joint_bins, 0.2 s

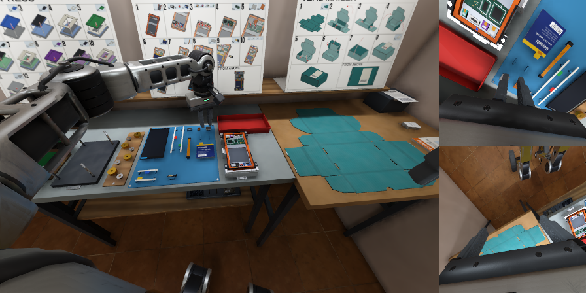R joints 121 69 -86 126 -60 109 -117, 295 -260 246, 0 0 -100, 0 100 0, 110. L joints 88 28 -90 64 -91 88 -105, 567 196 57, 0 0 -100, -64 77 0, 19. Torso joints 356. Base. Head 15 45. Camera 118 21 408, 68 18 -71, 26 -97 0

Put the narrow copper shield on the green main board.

128 128 128 128 128 128 128 255 126 131 127 119 126 125 73 44 128 128 128 128 128 128
